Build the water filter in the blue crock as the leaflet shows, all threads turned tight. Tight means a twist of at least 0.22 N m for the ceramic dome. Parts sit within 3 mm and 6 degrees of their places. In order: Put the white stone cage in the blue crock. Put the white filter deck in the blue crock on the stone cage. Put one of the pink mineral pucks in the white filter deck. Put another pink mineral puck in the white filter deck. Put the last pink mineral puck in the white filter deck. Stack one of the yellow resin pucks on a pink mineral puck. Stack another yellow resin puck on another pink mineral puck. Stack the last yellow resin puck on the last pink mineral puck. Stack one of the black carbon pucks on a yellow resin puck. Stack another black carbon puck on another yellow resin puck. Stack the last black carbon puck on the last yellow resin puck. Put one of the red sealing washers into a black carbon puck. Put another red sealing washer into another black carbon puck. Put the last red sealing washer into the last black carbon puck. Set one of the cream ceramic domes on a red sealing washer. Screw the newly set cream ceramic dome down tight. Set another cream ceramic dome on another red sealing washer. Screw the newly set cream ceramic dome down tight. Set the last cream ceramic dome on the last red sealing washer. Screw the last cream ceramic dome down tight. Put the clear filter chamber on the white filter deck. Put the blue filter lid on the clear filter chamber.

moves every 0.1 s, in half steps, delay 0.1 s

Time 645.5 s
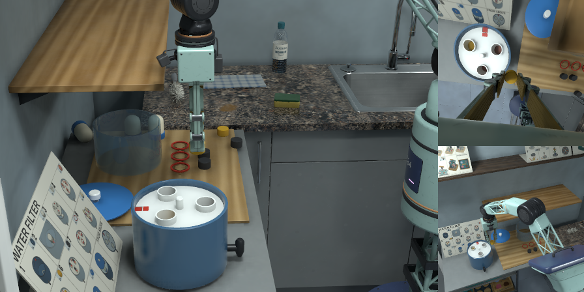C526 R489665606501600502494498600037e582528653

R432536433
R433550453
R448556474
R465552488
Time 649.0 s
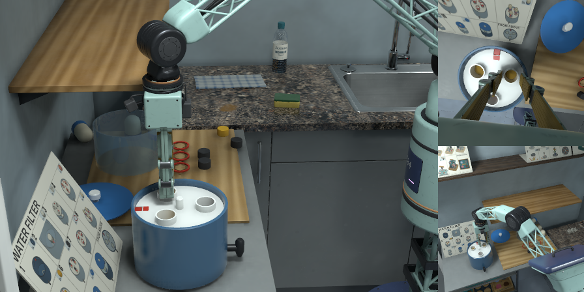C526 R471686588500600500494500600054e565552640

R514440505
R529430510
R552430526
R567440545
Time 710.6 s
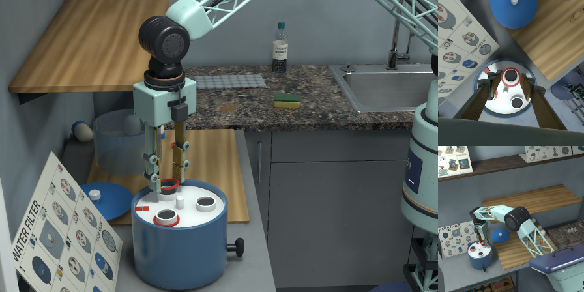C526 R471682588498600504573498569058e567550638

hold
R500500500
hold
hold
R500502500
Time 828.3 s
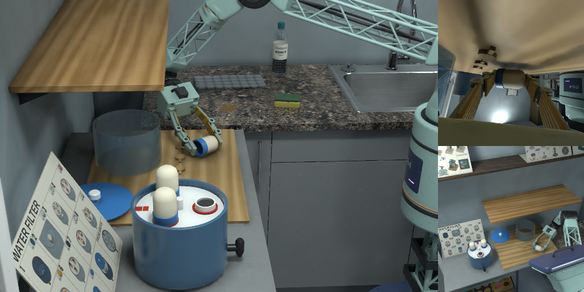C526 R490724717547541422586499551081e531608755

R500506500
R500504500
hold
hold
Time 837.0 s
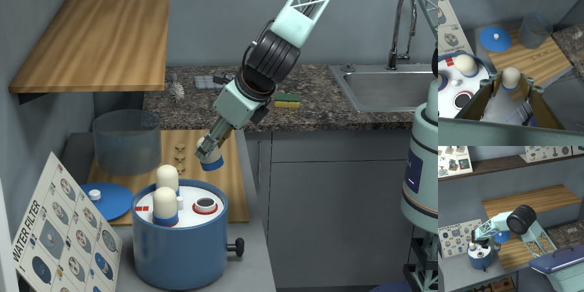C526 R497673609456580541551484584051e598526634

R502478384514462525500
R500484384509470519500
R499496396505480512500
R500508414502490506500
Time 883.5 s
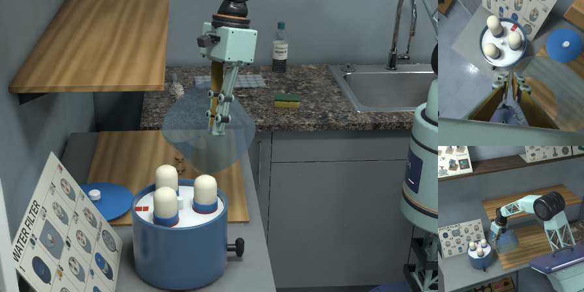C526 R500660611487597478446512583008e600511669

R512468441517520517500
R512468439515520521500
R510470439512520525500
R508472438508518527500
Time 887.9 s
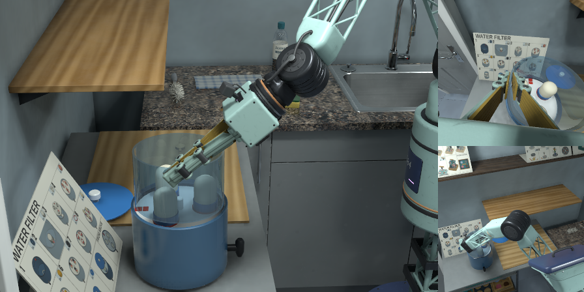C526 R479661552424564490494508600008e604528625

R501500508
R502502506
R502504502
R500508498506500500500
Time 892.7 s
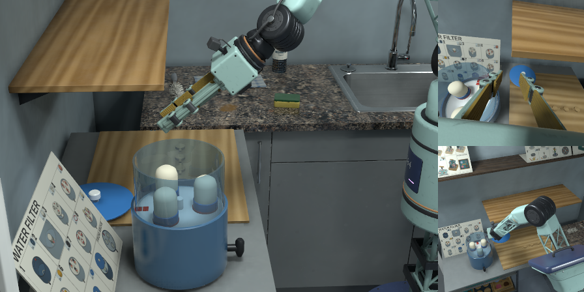C526 R471656614424565501502501600052e602514655

R450582551502506502500
R449586543502506500500
R449588539500506502500
R446588534500506502500
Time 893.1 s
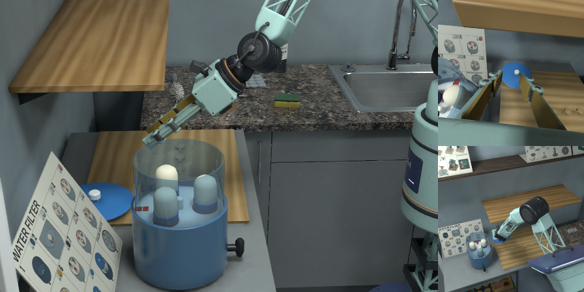C526 R460674626424565505507500600052e586524654

R444588530502504502500
R442586526502504502500
R438584524500504502500
R439578518
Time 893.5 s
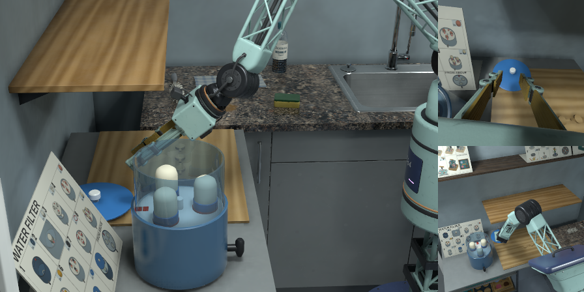C526 R448694633424565508511500599052e570540653

R441568514
R447554508500500502500
R458540505
R470526502
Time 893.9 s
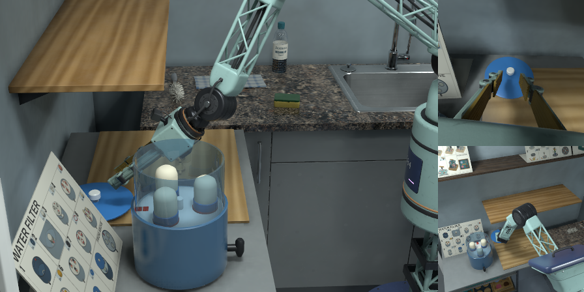C526 R436708636425565509512500599052e557554652

R480516501
R490506499
hold
hold
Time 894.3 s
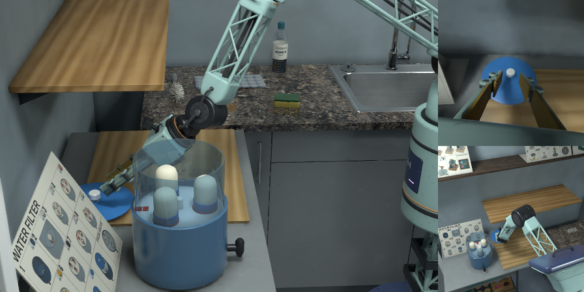C526 R430713637424565509512500599052e553559653

hold
R490508499
R478518500
R468528504
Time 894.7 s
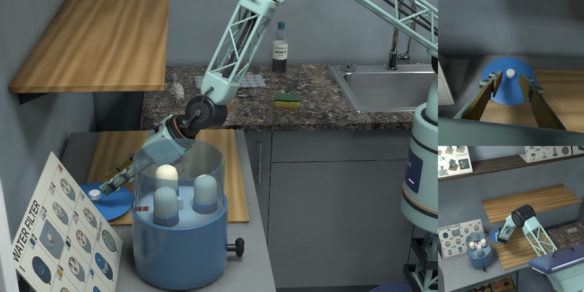C526 R429714637424564509512500599052e552560653

R468530504
R470524502
R476522500
R482514501
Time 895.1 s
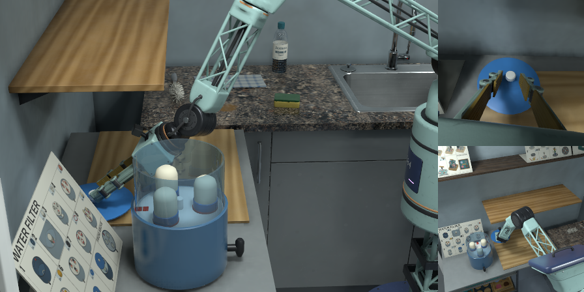C526 R423719638424565510512500599052e548567653

R488508501
R494504502
hold
hold
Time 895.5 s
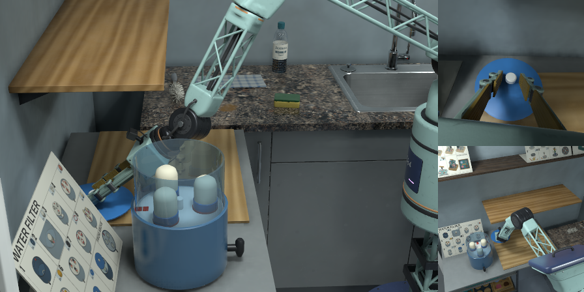C526 R419722638424565509512500599052e546570653

R500500500500500500463
R500500500
hold
hold
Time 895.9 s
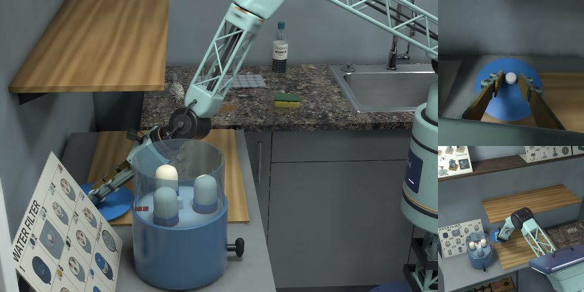C526 R419722638424564509512500599040e546570653

hold
hold
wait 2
R500484500
R506464500
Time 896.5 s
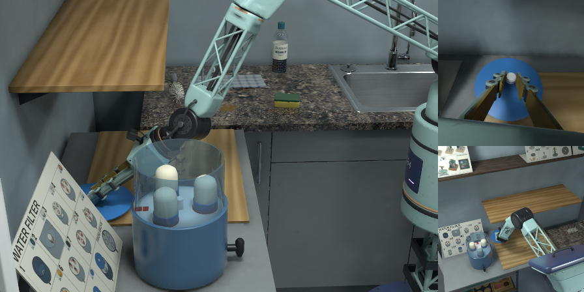C526 R419722638424564509512500599031e546570653

R526442502
R546426503500498500500
R572418505500498498500
R588414506502498496500
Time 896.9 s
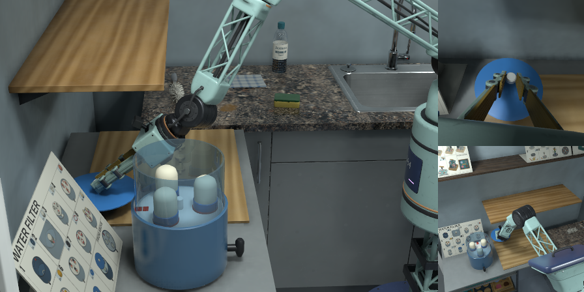C526 R425711638423564508511500599031e552559655

R596414505502498494500
R598416503502498494500
R598416501
R596416499502502496500
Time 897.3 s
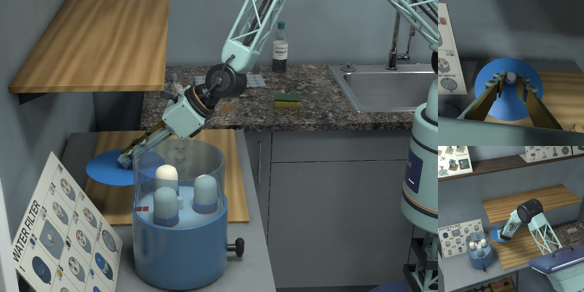C526 R445692639424565506508500600031e569538658

R589416494504510496500
R581418492506518496500
R573418485506522496500
R569414481506522496500
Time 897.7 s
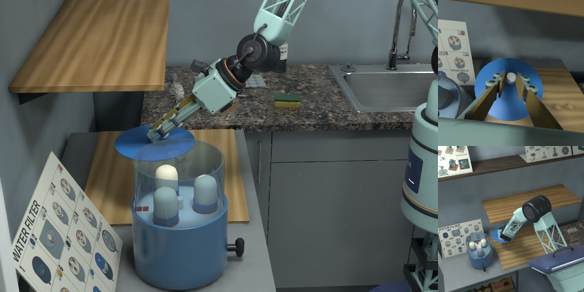C526 R464674638425566511513498599031e588521659

R564410470504520496500
R559404454502516498500
R552408437500510498500
R544418419498502502500
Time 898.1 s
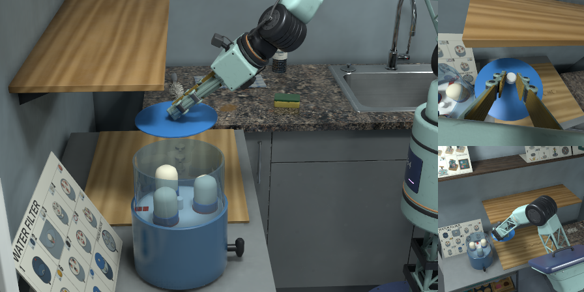C526 R479654632429566522526496596031e606511656

R531442400496492504500
R520474383498486504500
R511500374498486504500
R501516374498486504500
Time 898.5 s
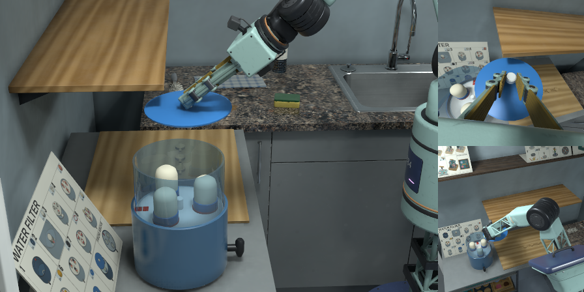C526 R486641611427566519523497597031e616508651

R492520383498486504500
R485520395496488504500
R484516413494490504500
R485516433496490502500
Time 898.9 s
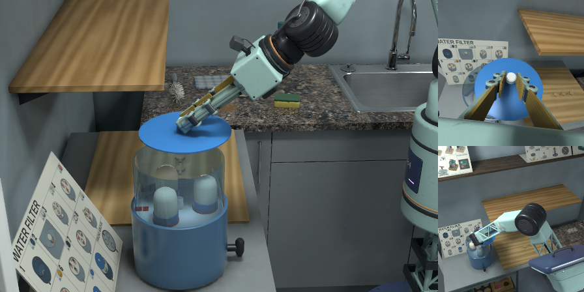C526 R485645586425565514516498599031e613515638

R487518457
R491522479
R498516494
hold
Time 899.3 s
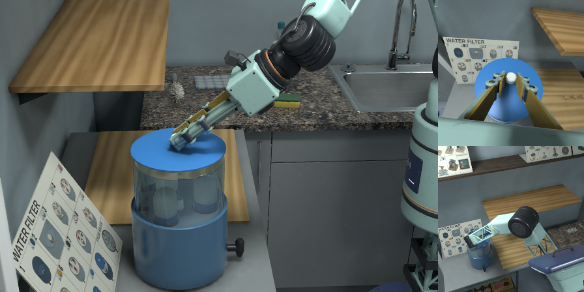C526 R482649576425565510513499599031e610520632

hold
hold
hold
R500500500
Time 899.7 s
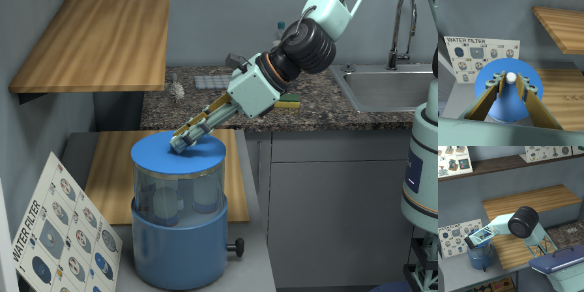C526 R483651575424565509512500599031e610520632

R500502500
R500506500
R500508502
R500508502
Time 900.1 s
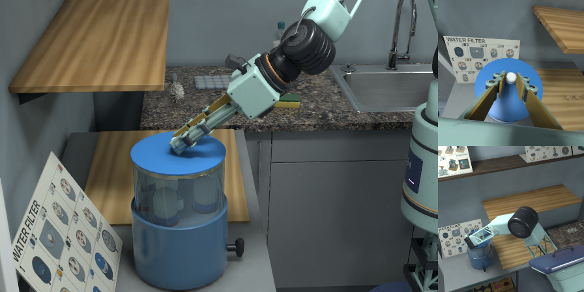C526 R483651575424565509512500599031e609520632

R500510500
R500510500
R500510500
R502506500
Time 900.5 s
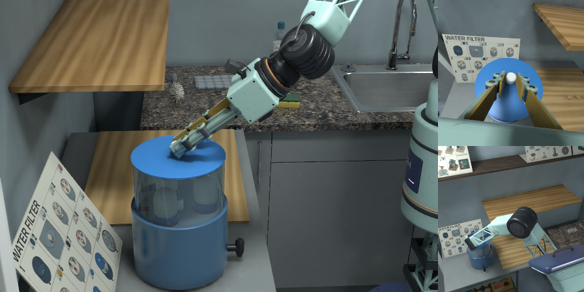C526 R482654575424565509512500599031e608521631

hold
R500500500
hold
hold
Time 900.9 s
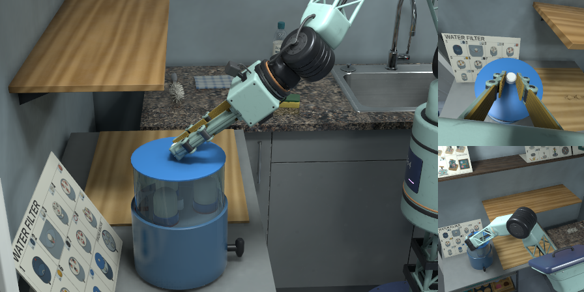C526 R482655575424565509512500599031e608522631

R500500500500500500521
hold
hold
hold
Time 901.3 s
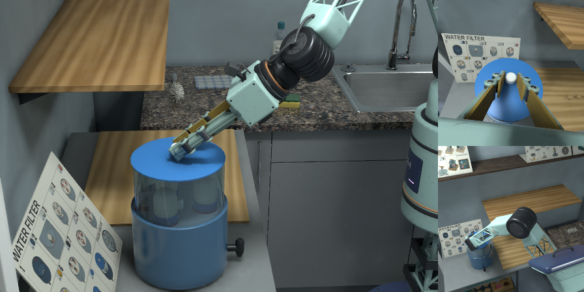C526 R482655575424565509512500599036e608522631

hold
hold
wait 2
R512492499
R524480498500500500503
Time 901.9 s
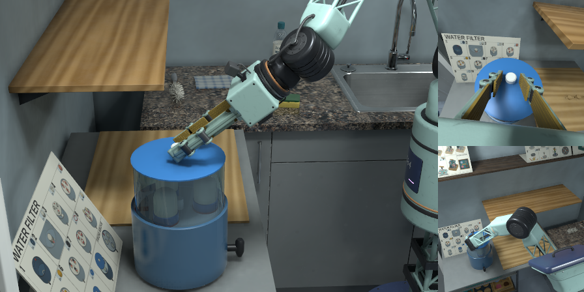C526 R482655575424565509512500599052e608522631

R540462497
R548450495500500498526
R550442497
R544440501
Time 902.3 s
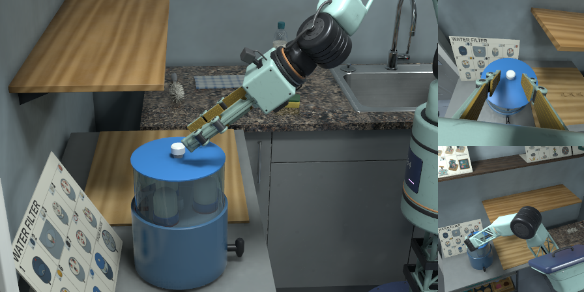C526 R492646575424565509511500599071e615516634

R536448502
R528458502
R518470501
R510482501
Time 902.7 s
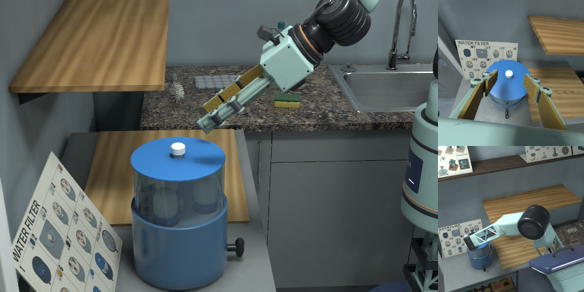C526 R499635575424565509511500599080e624510639

R504492500
hold
hold
hold
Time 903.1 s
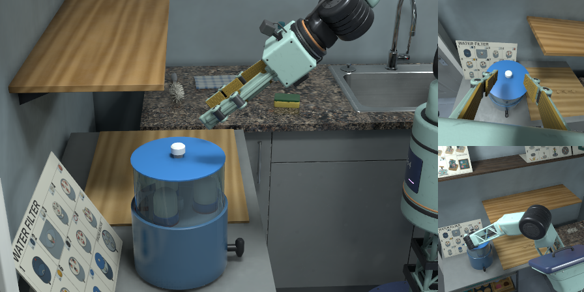C526 R500633575425565509512500599080e626509640

hold
hold
hold
hold
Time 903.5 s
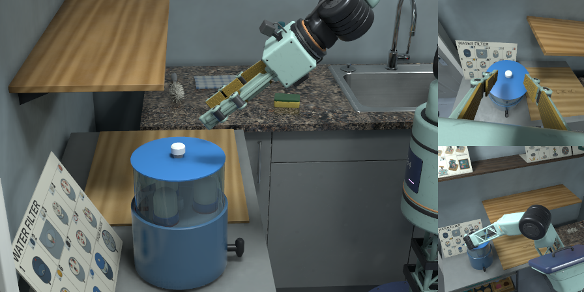C526 R500633575425565509512500599080e625509640

hold
hold
hold
hold
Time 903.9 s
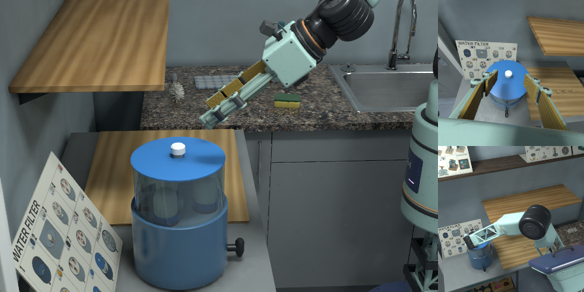C526 R500633575425565509512500599080e625509640

done
